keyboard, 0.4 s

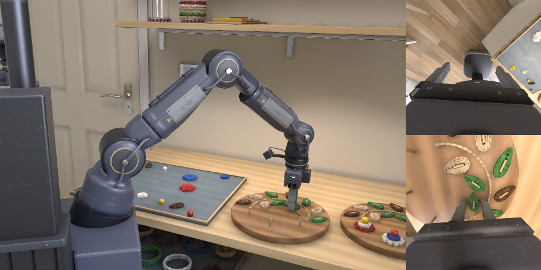R 283 544 1125, -1 100 -1, 35 1 94, 35. L -592 291 1271, 0 100 0, 97 0 23, 110. Base. Camera 582, 0 28 96, 100 -2 0

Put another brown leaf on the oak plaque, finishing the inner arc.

R> a43 r42 w2 e16
